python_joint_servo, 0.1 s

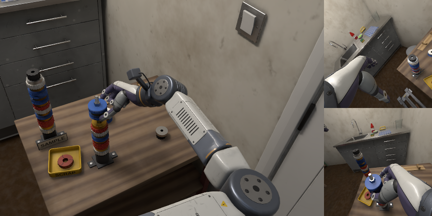R joints 40 74 -39 94 120 -49 10, 554 -328 230, -7 75 -66, 100 9 0, 29, tips 15 16 124, 14 76 125, 6 45 63, -10 43 56, -22 42 51. L joints 101 11 -70 77 62 -97 60, 625 -8 418, 0 0 -100, -100 0 0, 96, tips 15 12 123, 21 -106 124, 4 -106 125, -13 -107 122, -28 -104 102. Torso joints 649. Base. Camera -76 -297 828, 69 -23 -68, -25 -97 7
right.servo_j([0.689, 1.296, -0.679, 1.637, 2.101, -0.851, 0.168])
right.gripper.move(0.029)
right.move_thumb(0.015, 0.016, 0.124)
right.move_index(0.014, 0.076, 0.125)
right.move_middle(0.006, 0.045, 0.063)
right.move_ring(-0.010, 0.043, 0.056)
right.move_little(-0.022, 0.042, 0.051)
left.servo_j([1.766, 0.198, -1.222, 1.352, 1.082, -1.700, 1.044])
left.gripper.move(0.096)
left.move_thumb(0.015, 0.012, 0.123)
left.move_index(0.021, -0.106, 0.124)
left.move_middle(0.004, -0.106, 0.125)
left.move_ring(-0.013, -0.107, 0.122)
left.move_little(-0.028, -0.104, 0.102)
torso.move(0.649)
base.move(0.000, 0.000, 0.000)

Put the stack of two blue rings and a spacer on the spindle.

right.servo_j([0.642, 1.281, -0.681, 1.623, 2.111, -0.818, 0.120])
right.gripper.move(0.014)
right.move_thumb(0.016, 0.034, 0.122)
right.move_index(0.017, 0.058, 0.122)
right.move_middle(0.007, 0.044, 0.063)
right.move_ring(-0.010, 0.044, 0.055)
left.servo_j([1.766, 0.199, -1.222, 1.354, 1.082, -1.701, 1.045])
